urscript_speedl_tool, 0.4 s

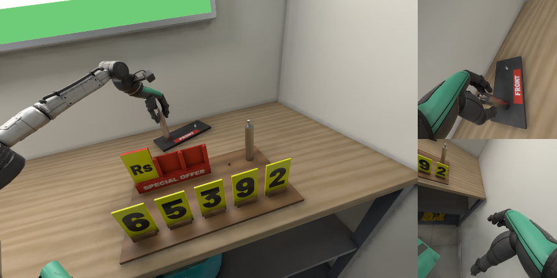R 313 84 -131, 0 100 0, 33 0 94, 96, tips 15 -12 123, 21 106 124, 4 106 125, -13 107 122, -28 104 102. L -225 238 578, 0 100 -2, -36 -1 -93, 31, tips 15 -24 124, 24 -70 125, 5 -69 125, -10 -42 58, -22 -41 53. Base. Head 30 18. Camera 358, -8 53 84, 99 14 0

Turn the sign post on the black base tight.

speedl(in_tool([0.000, 0.000, 0.000, 0.00, 0.00, 0.00]), a=5) # right
rq_move(0) # right
set_thumb([0.000, 0.000, 0.000]) # right
set_index([0.000, 0.000, 0.000]) # right
set_middle([0.000, 0.000, 0.000]) # right
set_ring([0.000, 0.000, 0.000]) # right
set_little([0.000, 0.000, 0.000]) # right
speedl(in_tool([0.001, 0.001, 0.002, 0.02, 0.04, -1.84]), a=5) # left
rq_move(173) # left
set_thumb([0.000, -0.003, 0.000]) # left
set_index([0.000, 0.000, 0.000]) # left
set_middle([0.000, 0.000, 0.000]) # left
set_ring([0.000, 0.002, 0.011]) # left
set_little([0.001, 0.003, 0.009]) # left
set_base([0.000, 0.000, 0.000])
set_head([0.00, 0.00])
